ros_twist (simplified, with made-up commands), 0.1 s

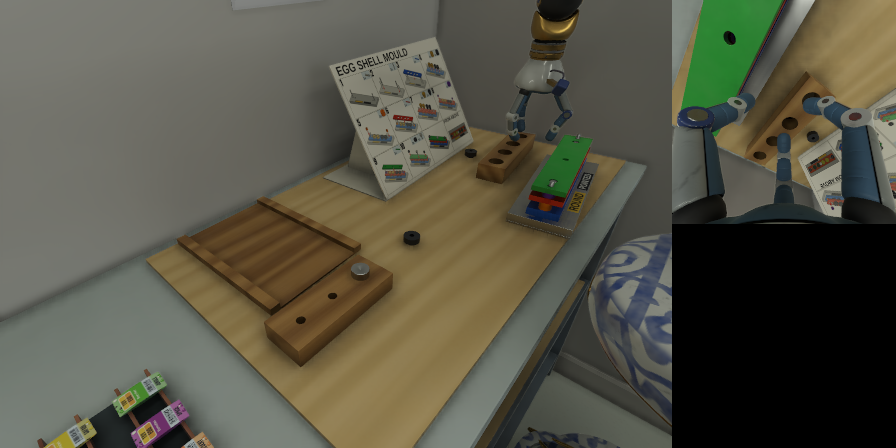R 466 -302 122, 1 -1 -100, 98 20 1, 58, tips 0 -45 146, 29 17 146, -29 17 146. Base. Camera 203 545 425, 60 -58 -55, -72 -69 -5

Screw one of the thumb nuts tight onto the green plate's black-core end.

twist: {linear: {x: 0.191, y: -0.062, z: -0.074}, angular: {x: 0.04, y: 0.02, z: 0.10}}
gripper: {position: 0.048}
thumb: {thumb_x: 0.000, thumb_y: 0.047, thumb_z: 0.000}
index: {index_x: 0.000, index_y: 0.000, index_z: 0.000}
middle: {middle_x: 0.000, middle_y: 0.000, middle_z: 0.000}
cmd_vel: {linear: {x: 0.000, y: 0.000}, angular: {z: 0.00}}
